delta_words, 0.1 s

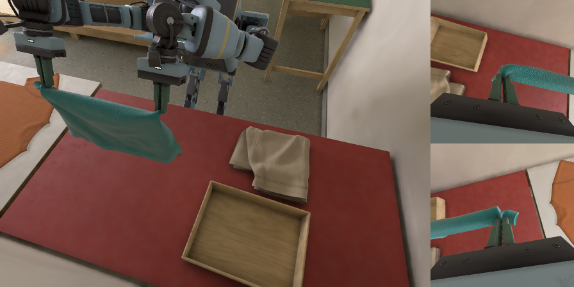R -486 451 491, -15 84 -52, -96 -1 27, 4. L -146 458 394, -14 84 -52, -96 1 28, 6. Base. Camera 833, 0 85 53, 100 0 0

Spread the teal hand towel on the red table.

R left 3 down 14 near 19 tipaway 0 open 2 L left 3 down 14 near 17 tipaway 1 open 1 B500500500
